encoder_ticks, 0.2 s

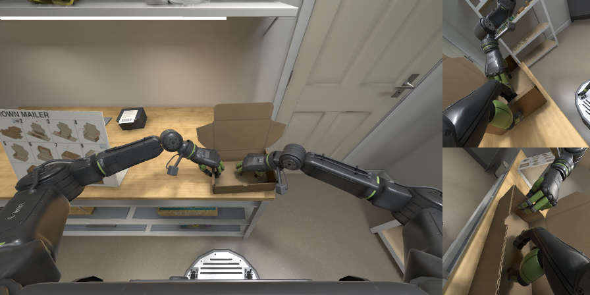R joints 51 52 -70 113 66 -48 -22, 436 -119 878, 22 -3 -97, 26 97 3, 50, tips 13 16 123, 23 81 125, 6 80 125, -10 40 65, -21 40 58. L joints 62 39 -77 101 96 -52 -41, 418 32 906, 0 -14 -99, 1 99 -14, 7, tips 15 -35 124, 24 -58 125, 6 -57 124, -10 -43 56, -22 -42 51. Torso joints 455. Base. Head 0 48. Camera 97 1 1423, 67 0 -74, 0 -100 0
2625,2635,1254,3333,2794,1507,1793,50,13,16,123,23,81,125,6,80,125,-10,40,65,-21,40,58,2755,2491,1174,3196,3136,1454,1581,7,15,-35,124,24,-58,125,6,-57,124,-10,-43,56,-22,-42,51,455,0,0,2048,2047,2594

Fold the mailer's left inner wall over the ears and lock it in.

2615,2628,1239,3312,2780,1504,1787,51,15,15,124,24,82,126,6,80,125,-10,40,64,-21,40,58,2759,2489,1174,3194,3135,1452,1583,0,16,-42,122,23,-56,124,6,-56,123,-10,-43,57,-22,-41,52,455,0,0,2048,2047,2593
